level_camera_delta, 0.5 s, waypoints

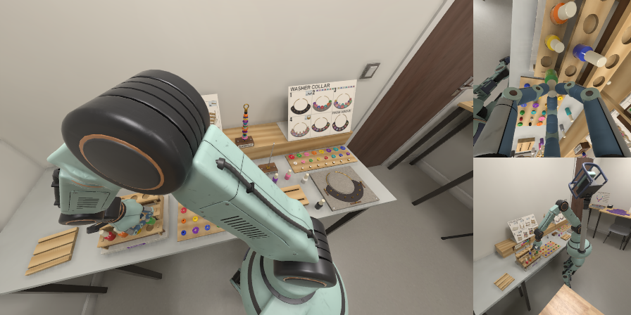R -343 587 215, 0 97 24, 2 -24 97, 11, tips 0 -14 145, 12 7 145, -11 6 145. Base. Head -43 49. Camera 1557, 0 75 66, 100 0 0

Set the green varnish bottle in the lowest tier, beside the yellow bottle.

R484521495500499501489t500507497i490494495m506497497 B500500500 E501500
